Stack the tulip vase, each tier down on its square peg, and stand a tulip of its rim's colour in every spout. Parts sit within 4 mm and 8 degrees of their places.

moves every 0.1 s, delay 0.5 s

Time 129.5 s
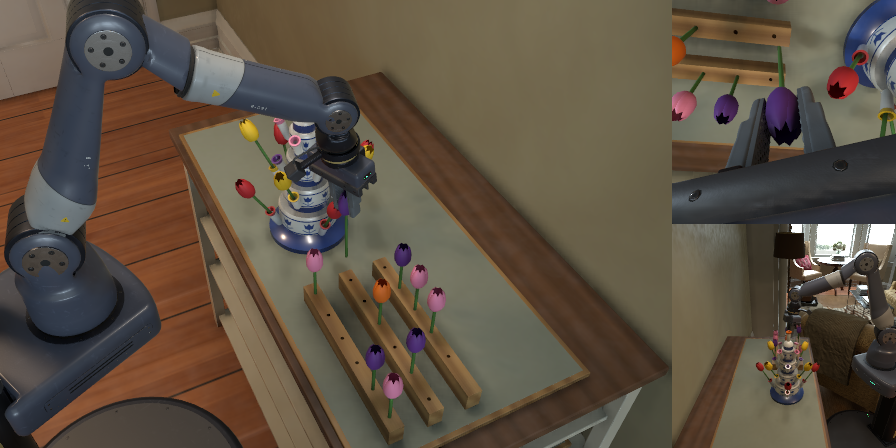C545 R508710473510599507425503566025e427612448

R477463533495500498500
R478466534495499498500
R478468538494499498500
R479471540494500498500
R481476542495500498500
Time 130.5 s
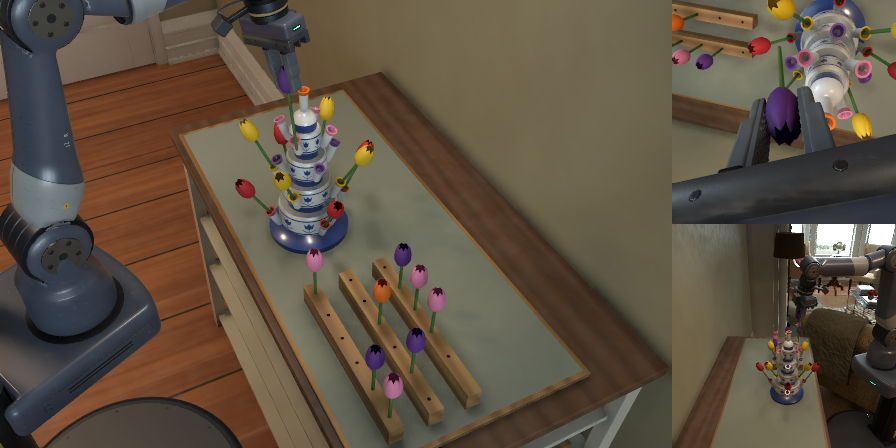C545 R484671504519598488425522563024e411608454

R501536536496500498500
R506544526497500498500
R507540513498499498500
R506533503
R504519498
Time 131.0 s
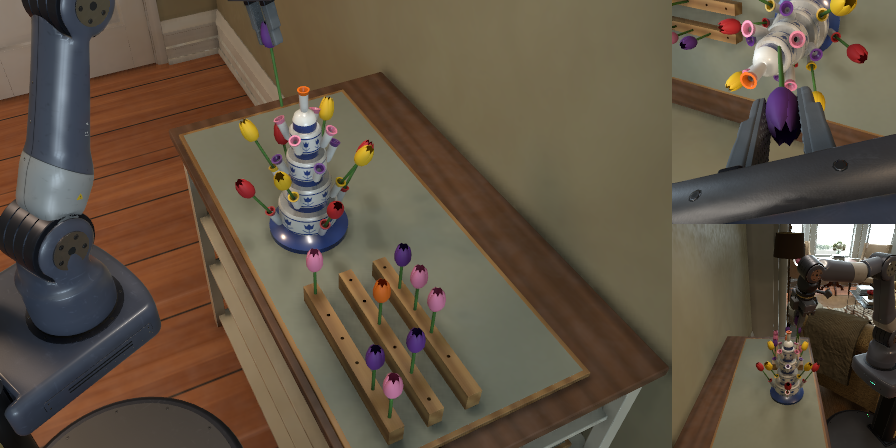C545 R476667530523595479427531560024e416615472

R502506498
hold
hold
hold
hold
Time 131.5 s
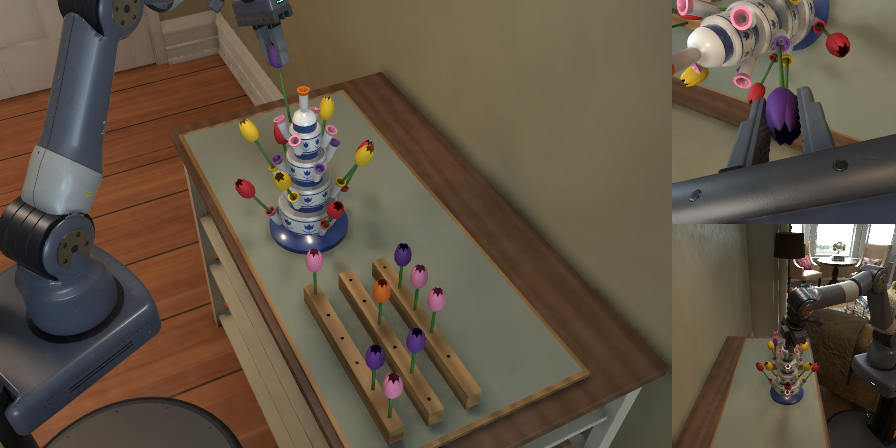C545 R478687543526593473427537558024e420623485

hold
R500499498
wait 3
R500504496499501500500
R501510494
R503517492
R504521491
R504520490
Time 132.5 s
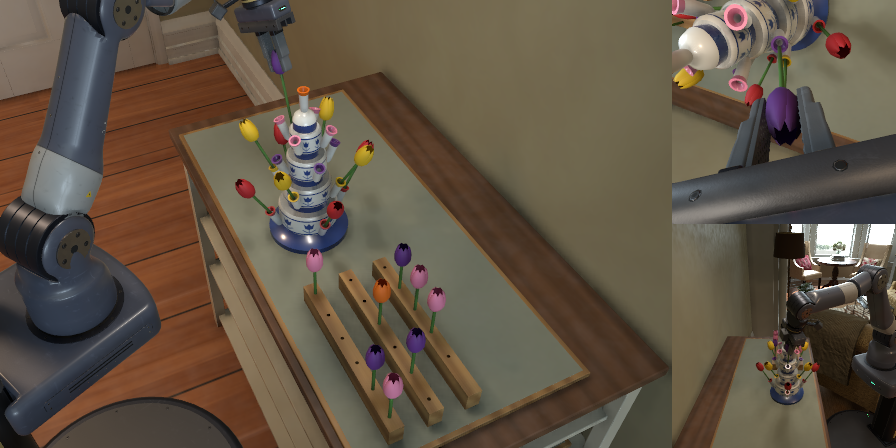C545 R479689542526593474427537558024e421623485

R503517491
R502509495
hold
hold
R499499499500500500518
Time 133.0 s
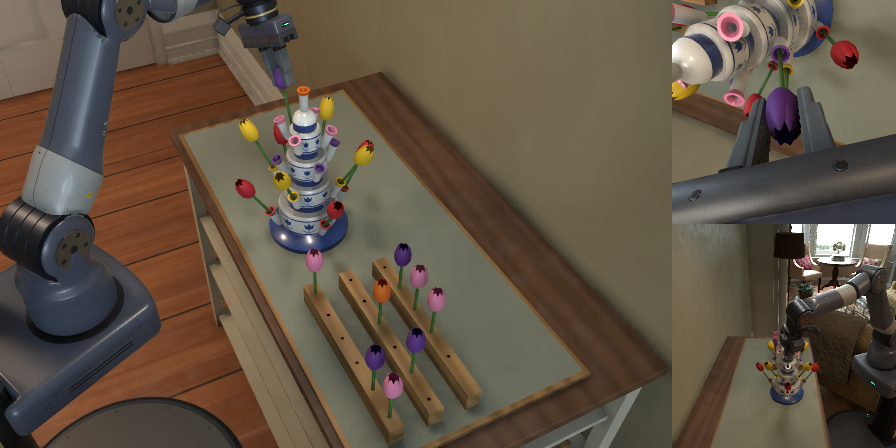C545 R480697539526593473428537558024e422623485

hold
hold
hold
R499497499
R496485503
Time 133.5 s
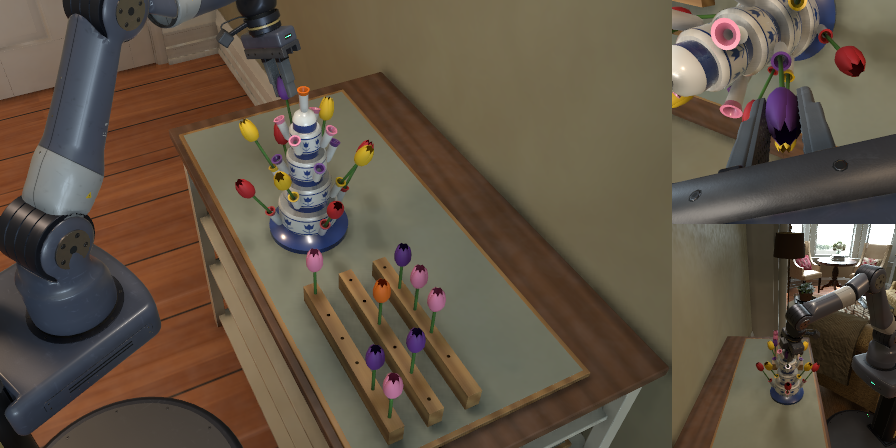C545 R481700538526593473428537558029e422623484

R493471505
R495465500502499500500
R501466491503498501504
R511469479504497501500
R519471468505496501500
